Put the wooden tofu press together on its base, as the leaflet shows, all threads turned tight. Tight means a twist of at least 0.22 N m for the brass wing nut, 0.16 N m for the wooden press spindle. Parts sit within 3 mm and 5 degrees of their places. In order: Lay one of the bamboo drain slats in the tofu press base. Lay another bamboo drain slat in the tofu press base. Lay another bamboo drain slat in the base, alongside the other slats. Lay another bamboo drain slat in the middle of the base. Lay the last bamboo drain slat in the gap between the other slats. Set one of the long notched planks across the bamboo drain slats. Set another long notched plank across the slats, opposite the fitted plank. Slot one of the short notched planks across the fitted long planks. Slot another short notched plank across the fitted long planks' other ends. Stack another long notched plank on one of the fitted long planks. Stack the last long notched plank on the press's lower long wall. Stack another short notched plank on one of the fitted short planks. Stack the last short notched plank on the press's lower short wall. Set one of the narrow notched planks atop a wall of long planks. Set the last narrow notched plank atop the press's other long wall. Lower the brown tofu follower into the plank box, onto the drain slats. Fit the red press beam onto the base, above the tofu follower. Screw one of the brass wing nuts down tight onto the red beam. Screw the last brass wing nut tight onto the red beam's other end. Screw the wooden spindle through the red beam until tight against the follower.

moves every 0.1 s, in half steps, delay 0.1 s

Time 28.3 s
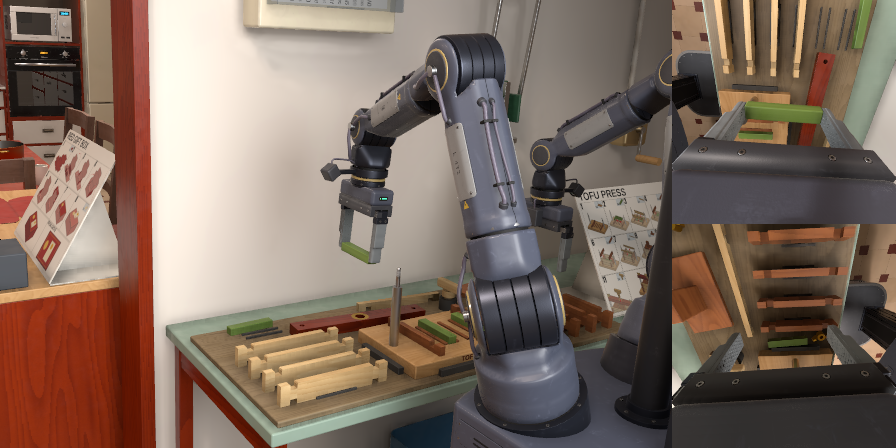C515 R613613624500600500557500418110e654510574 L521596576493600496449500586095e548508510

L626492500496498502500
L613530498496496502500
L598568499e534506531
L567606500499498502500e524516551
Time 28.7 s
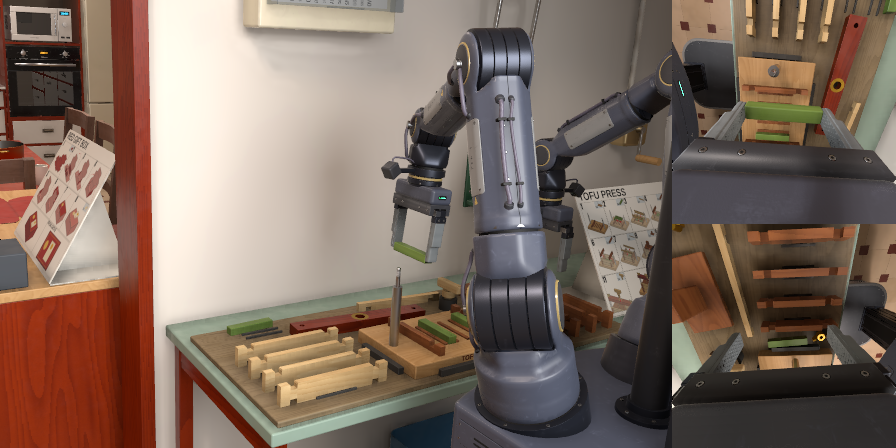C515 R613613624500600500557500418110e654510574 L545602577490599493447500585095e557507511

L532622499
L511626498
L504608498
L499576497
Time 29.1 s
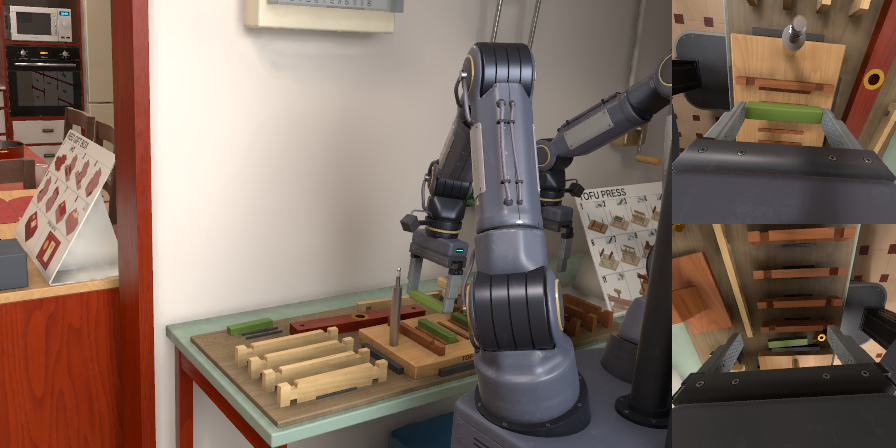C515 R613613624500600500557500418110e654510574 L549626577490599493446501584095e560513525

L499548497
L499526497
L499516497
L499508497
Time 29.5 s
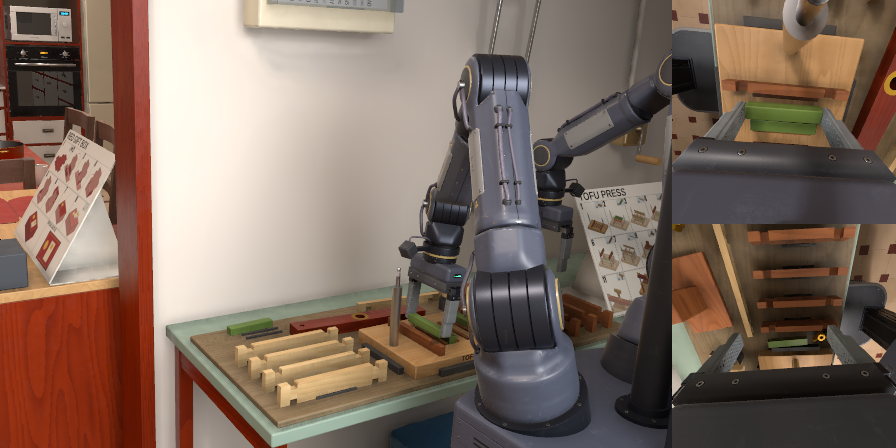C515 R613613624500600500557500418110e654510574 L549634577490599493447500584095e561516529

hold
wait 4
L497498498
hold
hold
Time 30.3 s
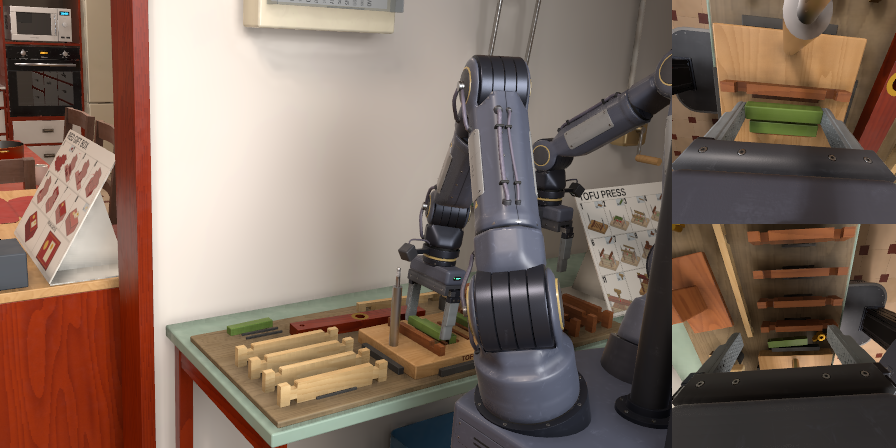C515 R613613624500600500557500418110e654510574 L549634577490599493447500585095e560516530

hold
L501500498
L501504498
L498508499
L498510499
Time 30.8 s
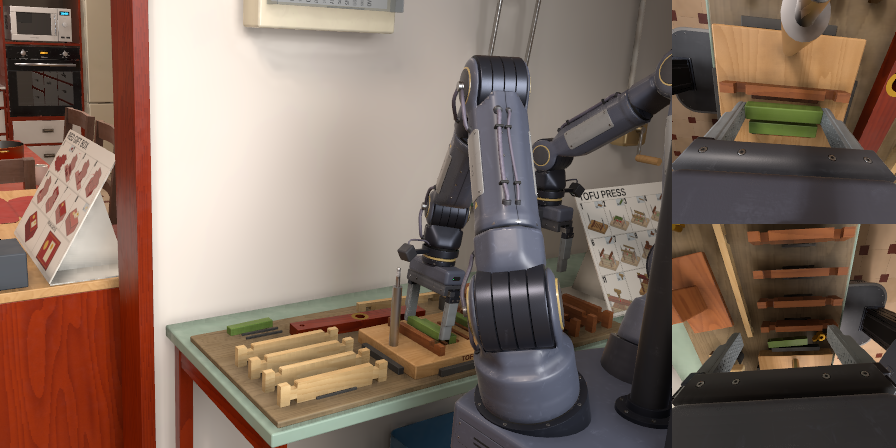C515 R613613624500600500557500418110e654510574 L549635577490599493447500585095e560517530

L501510498
L503506499
L503504499501502498500
L503502499504502493500
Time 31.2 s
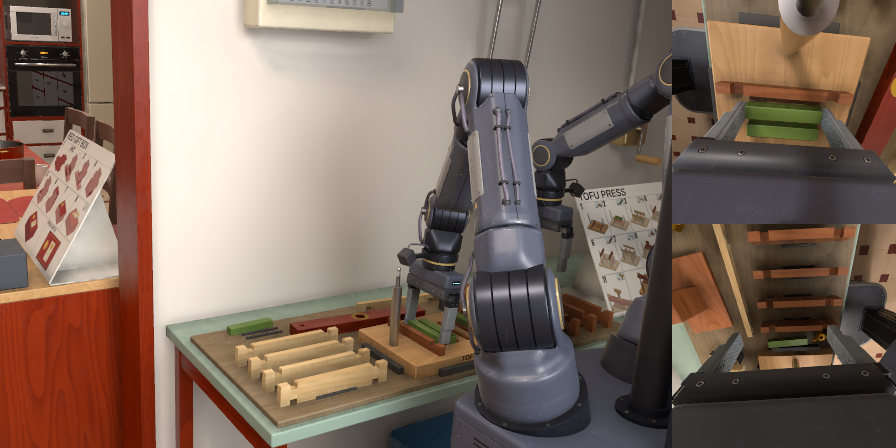C515 R613613624500600500557500418110e654510574 L549637577490599493447500585095e560518532

L501502498508500488500
L501502498509500487500
L499502497509500487511
hold
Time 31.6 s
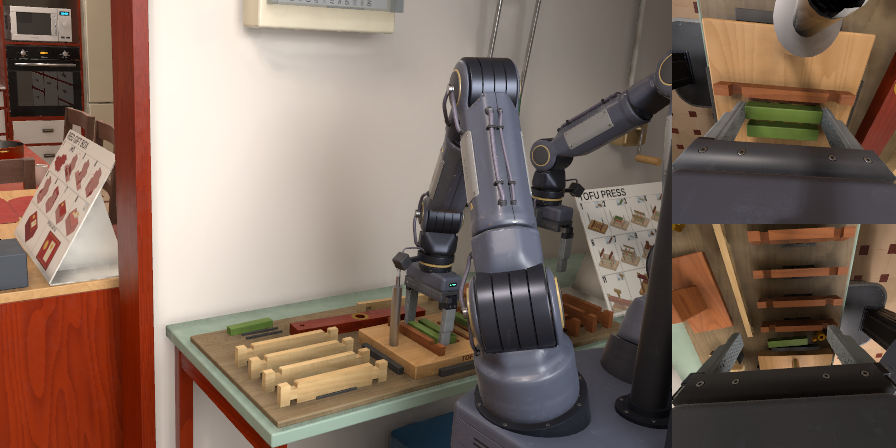C515 R613613624500600500557500418110e654510574 L549637577497600498447500585095e554517529

hold
hold
hold
hold
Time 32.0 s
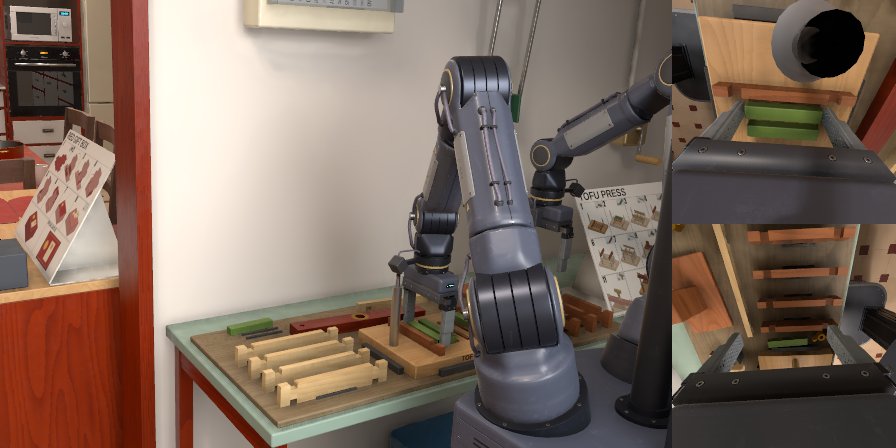C515 R613613624500600500557500418110e654510574 L549638577500600500447500585106e553517529

hold
hold
L501478498
L501454498
L501418498
